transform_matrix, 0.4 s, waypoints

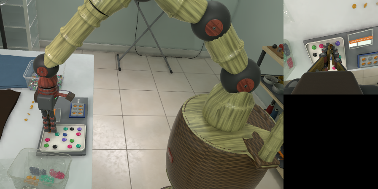R 664 -143 792, 1 0 -100, -20 -98 0, 1. Base. Camera 559 649 1527, -24 -79 -57, -97 19 14
matrix: 0.980 -0.199 0.005 0.664 -0.199 -0.980 -0.003 -0.143 0.006 0.002 -1.000 0.792; gripper: 0.001
base: 0.000 0.000 0.000

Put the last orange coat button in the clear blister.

matrix: 0.778 -0.628 0.004 0.603 -0.628 -0.778 0.000 -0.235 0.003 -0.003 -1.000 0.805; gripper: 0.000
